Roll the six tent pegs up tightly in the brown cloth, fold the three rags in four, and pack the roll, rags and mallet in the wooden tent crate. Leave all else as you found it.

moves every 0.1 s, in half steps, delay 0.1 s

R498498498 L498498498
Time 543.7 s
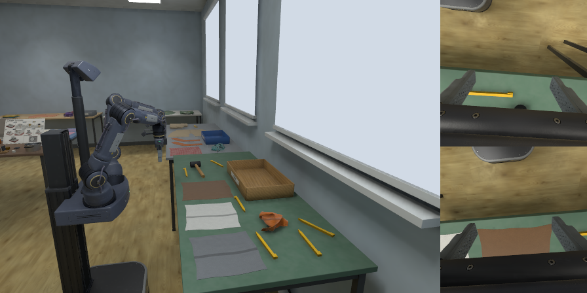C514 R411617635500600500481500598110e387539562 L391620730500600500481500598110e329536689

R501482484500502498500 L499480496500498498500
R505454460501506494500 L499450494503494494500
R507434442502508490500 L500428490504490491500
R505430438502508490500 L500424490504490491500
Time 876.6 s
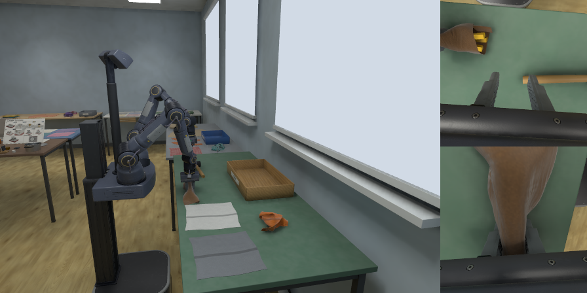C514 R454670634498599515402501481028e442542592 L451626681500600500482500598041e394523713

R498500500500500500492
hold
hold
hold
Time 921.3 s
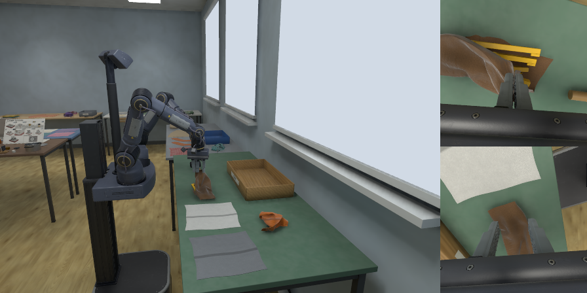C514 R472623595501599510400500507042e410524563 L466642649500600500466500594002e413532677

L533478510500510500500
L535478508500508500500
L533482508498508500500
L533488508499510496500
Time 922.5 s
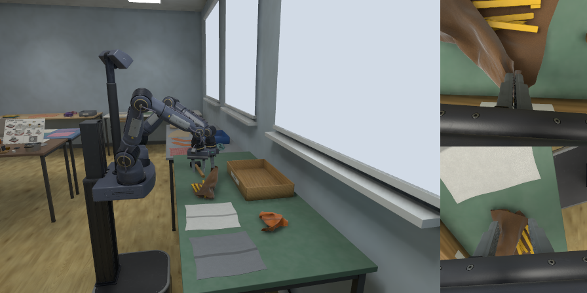C514 R472623595501599510400500507042e410524563 L491637655508600500487501599002e422540681

hold
L500498502
hold
L498498502
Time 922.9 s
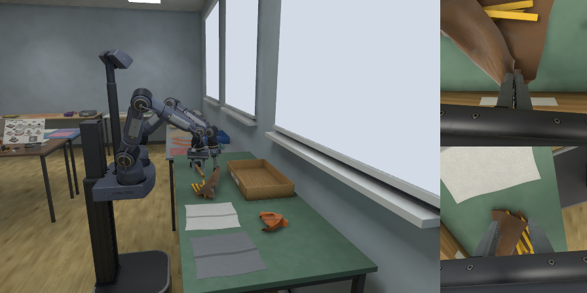C514 R472623595501599510400500507042e410524563 L494638656510599501490500599002e423541681

hold
hold
hold
L512502500500504498500
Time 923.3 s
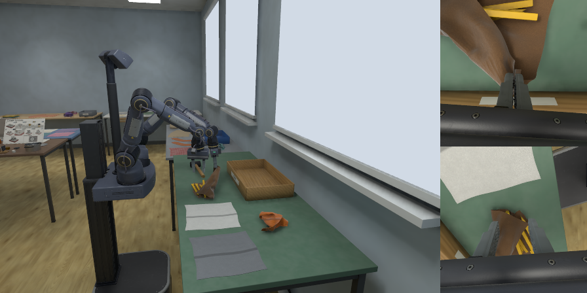C514 R472623595500599510400500507042e410524563 L494638656510599501490500599002e423541681

L527504499501506494500
L533508498499508492500
L533506498499508492500
L533506498501508492500
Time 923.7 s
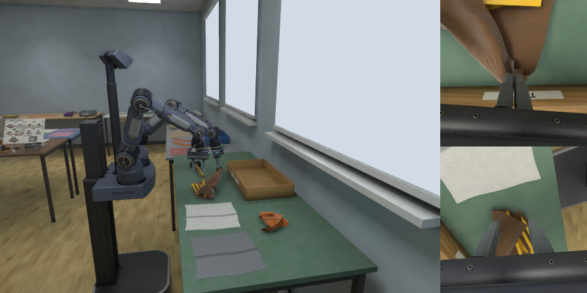C514 R472623595500599510400500507042e410524563 L499639656514599500494501600002e425544681

L533504498501508492500
L531508498499506492500
L531510500499506494500
L527514499501506494500
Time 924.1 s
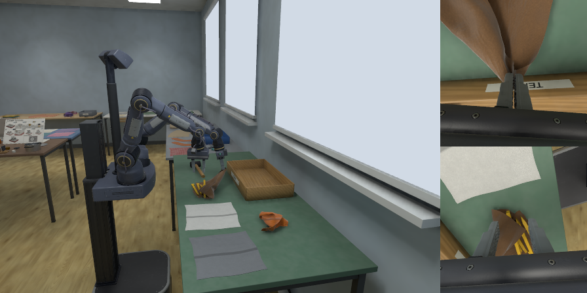C514 R472623595501599510400500507042e410524563 L507641655519598500499500600002e428548680

L527516499501504494500
L525518498499504496500
L524520500499504496500
L524520500499504494500
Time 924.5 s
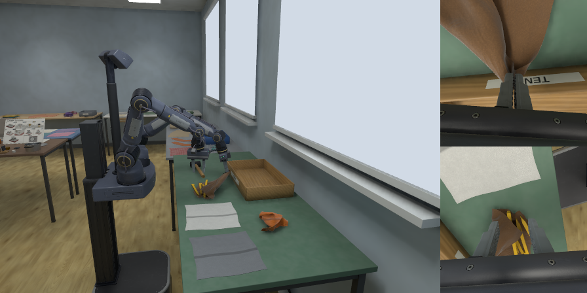C514 R472623595501599510400500507042e410524563 L513645655522598499503500600002e432553679

L523518498499504494500
L514510499
hold
hold
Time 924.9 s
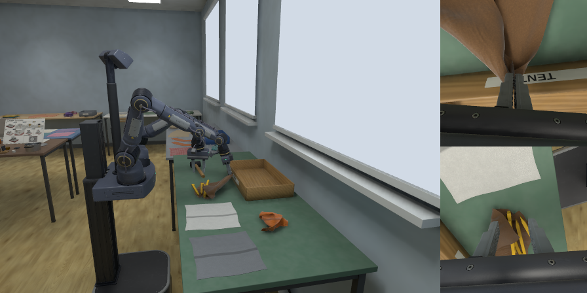C514 R472623595500599510400500507042e410524563 L517648654525597498505500600002e435558678

hold
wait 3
L494490501
L488482500500500498500
L486478499501498496500
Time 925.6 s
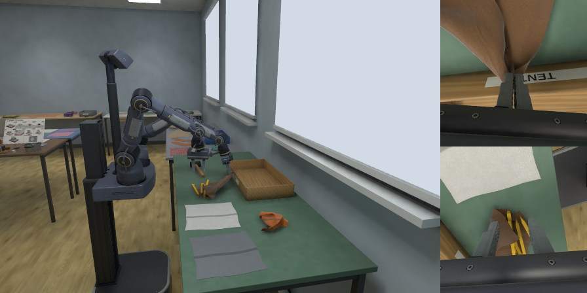C514 R472623595500599510400500507042e410524563 L517647654525597498505500600002e434557678

L486480499
L486478499500498498500
L486478499501498496500
L486478499
